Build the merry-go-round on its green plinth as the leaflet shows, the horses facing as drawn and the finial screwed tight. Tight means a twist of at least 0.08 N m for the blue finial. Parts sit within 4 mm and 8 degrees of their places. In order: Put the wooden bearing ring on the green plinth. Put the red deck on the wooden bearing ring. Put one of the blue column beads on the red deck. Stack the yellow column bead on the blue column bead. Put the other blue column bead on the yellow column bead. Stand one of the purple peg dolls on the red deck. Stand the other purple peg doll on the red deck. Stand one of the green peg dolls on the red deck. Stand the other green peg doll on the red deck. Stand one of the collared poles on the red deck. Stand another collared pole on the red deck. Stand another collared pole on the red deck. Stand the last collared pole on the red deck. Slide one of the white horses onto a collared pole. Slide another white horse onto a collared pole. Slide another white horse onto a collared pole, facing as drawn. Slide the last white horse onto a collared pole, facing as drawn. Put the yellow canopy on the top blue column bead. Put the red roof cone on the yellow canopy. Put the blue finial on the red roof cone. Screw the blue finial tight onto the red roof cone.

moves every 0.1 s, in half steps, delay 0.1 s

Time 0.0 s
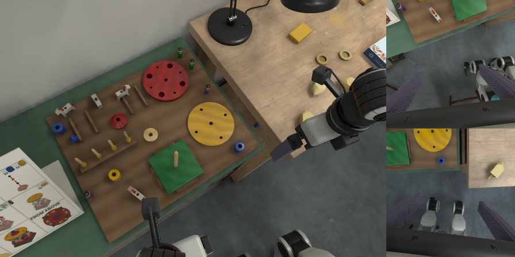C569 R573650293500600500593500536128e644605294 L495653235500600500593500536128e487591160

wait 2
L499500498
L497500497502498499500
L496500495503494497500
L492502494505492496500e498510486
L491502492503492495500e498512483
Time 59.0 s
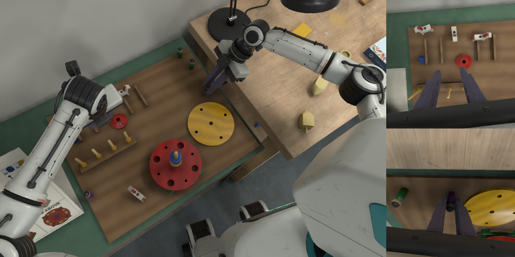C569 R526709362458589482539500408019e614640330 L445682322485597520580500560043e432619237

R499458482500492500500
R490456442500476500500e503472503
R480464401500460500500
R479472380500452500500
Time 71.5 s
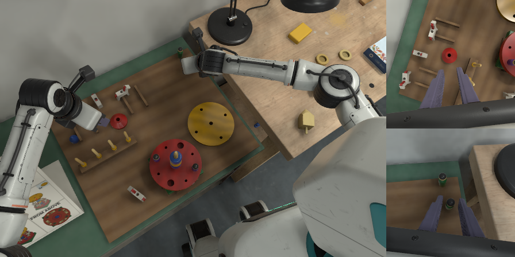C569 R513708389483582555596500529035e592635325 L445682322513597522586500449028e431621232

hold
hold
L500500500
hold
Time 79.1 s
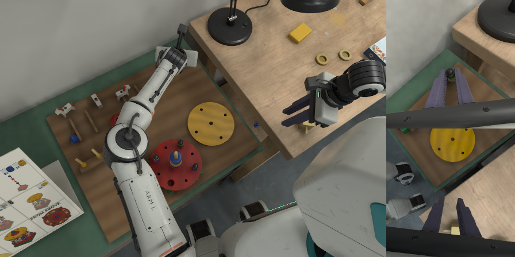C569 R581682325474597506522500598028e672616310 L502708401508574566599500488018e473637288

L500496500500500500492
L500472500
L500442497e487462496
L500406489500502500500e479438490
L500382480500504500500
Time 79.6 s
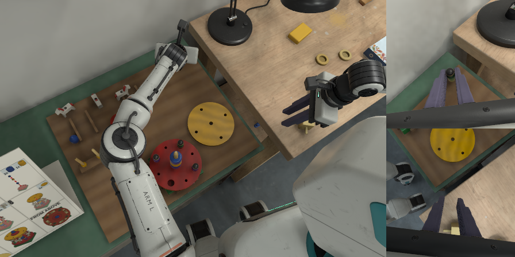C569 R581682325474597506522500598028e672616310 L502702401508574567599500488018e471633287

L499374465499510501500
L497378446497514500500
L497390424499520499500e436442442
L497404407499524499500e431452428
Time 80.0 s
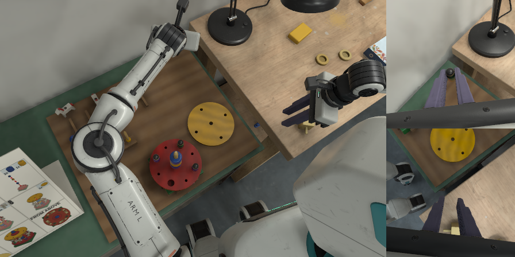C569 R581682325474596506522500598028e672616310 L502675393512574566598501482018e462619281

Re499492499 L496424388499528499500e425470417
L496444377499532499500e425486408
L496462368499536499500
L496476363497538500500
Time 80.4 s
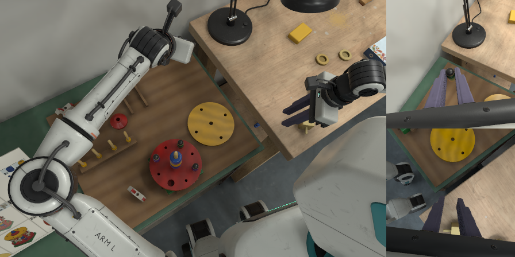C569 R581682325474596506522500598028e672615310 L501658370525574563593500463018e446611262

L496484360497536500500
L494488359497536500500e453526397
L494492359497538500500e463526395
L494492359497538500500e473530400
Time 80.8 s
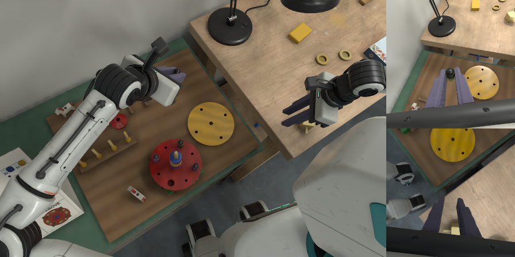C569 R581682325474596505522500598028e672615310 L500653339540574554580501440018e433616240

L493500357497538500500e480536395
L493514357499538499500e490538394
L494536364499536499500
L493558374497532500500
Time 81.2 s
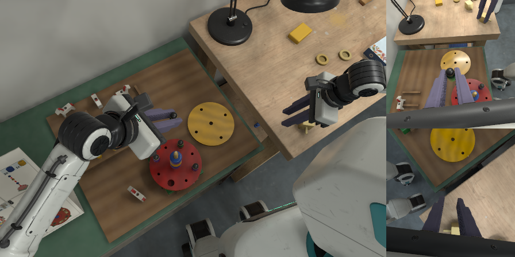C569 R581682325474596506522500598028e672615310 L498653308553574541560501420018e429623216

L494586395497528500500
L496608419497522500500
L496624445497514500500
L497624466499508501500
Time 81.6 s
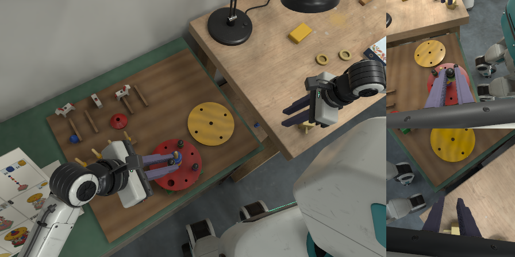C569 R581682325474596506522500598028e672615310 L497671285561574529543500410018e432632195

L499602482
L499572493
L499538499
hold
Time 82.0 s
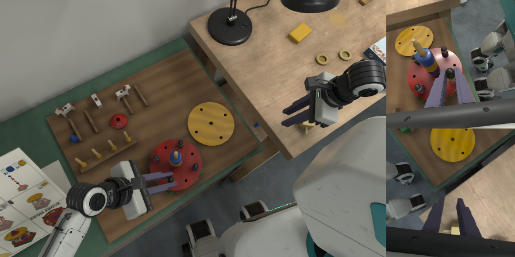C569 R581682325474597506522500598028e672615310 L497693281562574526540500408018e433633192

hold
hold
L500500500
L500502500
L500506500
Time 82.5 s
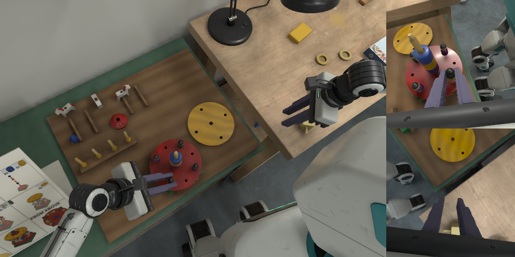C569 R581682325474597506522500598028e672615310 L497695281561574527540500408018e433633192

L500510500
L500510500
L500510500
L500512500
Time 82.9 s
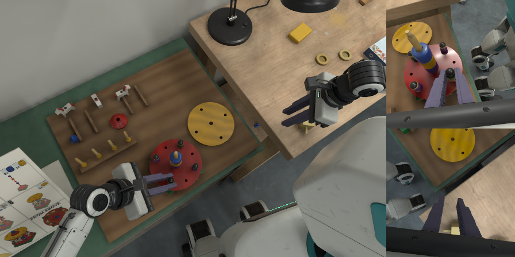C569 R581682325474597506522500598028e672615310 L497697281561574526540500408018e433633192

L500512500
L500512500
L500510500
L500510500
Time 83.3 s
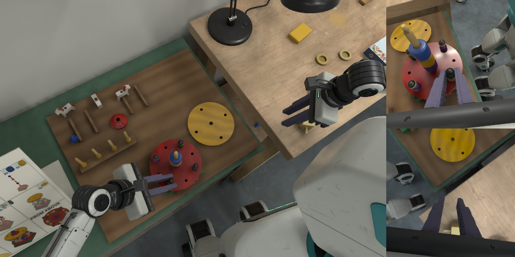C569 R581682325474597506522500598028e672615310 L497699281561574526540500408018e433633193

hold
L500502500
hold
hold
L500502500500500500510
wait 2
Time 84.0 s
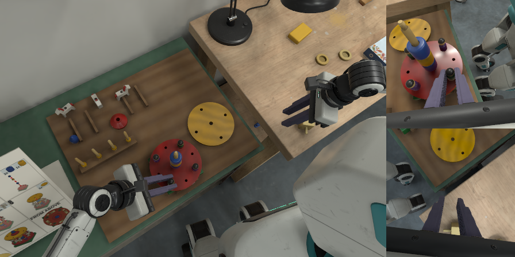C569 R581682325474597506522500598028e672615310 L497701281561574527540500408018e433633193

hold
hold
hold
L492490497
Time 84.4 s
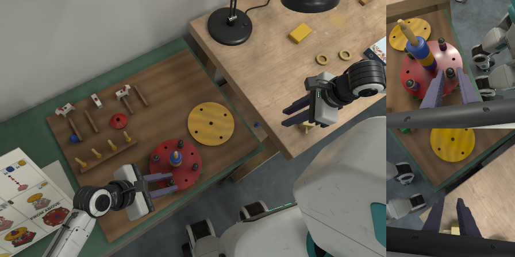C569 R581682325474597506522500598028e672615310 L497701281561574527540500408028e433633193

L475470494e510504479
L451452507496500510500e504504493
L429442537489502528497
L417444569480502542500
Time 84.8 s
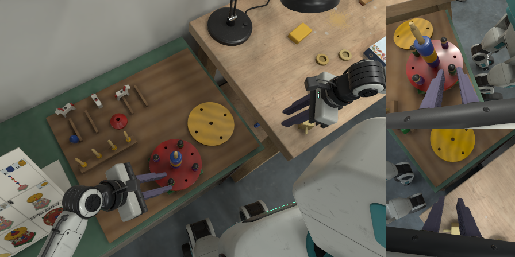C569 R581682324474597506522500598028e672615310 L491695280559576526540500408028e433634191

L415454596476500552500
L419460609476500558500e492442678
L422458612477500559500e516434677
L432470596482500552500e531444647
